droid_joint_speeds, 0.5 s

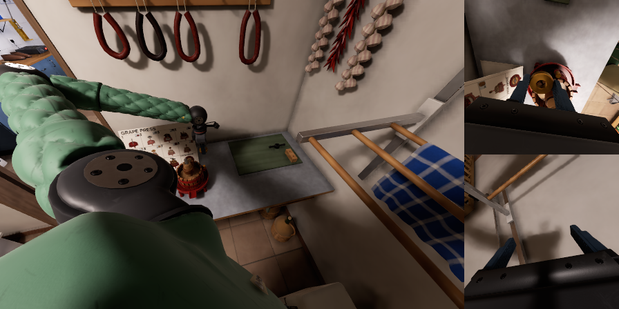R joints 58 143 -24 131 -66 68 -121, 334 -595 1638, 59 -32 -74, 67 71 23, 110. L joints 66 102 -92 126 -101 67 -9, 426 610 1028, 0 0 -100, -58 -81 0, 45. Torso joints 858. Base. Head 46 46. Camera 108 60 1618, 49 50 -72, 72 -70 0

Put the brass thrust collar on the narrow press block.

[-0.01, 0.00, 0.00, 0.00, 0.00, 0.00, 0.00, 0.00, -0.01, 0.47, -0.06, 0.26, 0.03, -0.08, -0.22, 0.68, 0.000, 0.000, 0.000, 0.000, 0.00, 0.00]
